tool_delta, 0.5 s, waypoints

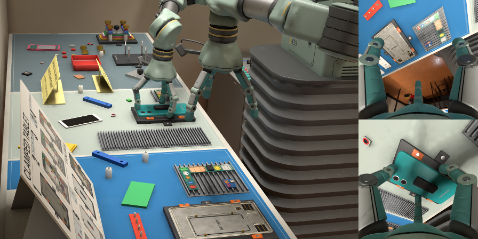R -29 663 1656, -7 100 -1, 97 7 24, 96, tips 0 -56 147, 48 28 147, -49 28 147. L 109 475 1203, 0 100 0, -22 0 97, 142, tips 0 82 147, 71 -41 147, -71 -41 147. Base. Camera 696, 2 39 92, 100 -6 0

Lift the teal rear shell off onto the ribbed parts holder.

R501489497491500500501t500499500i499500500m501500500 L500500499500500500500 B499500500
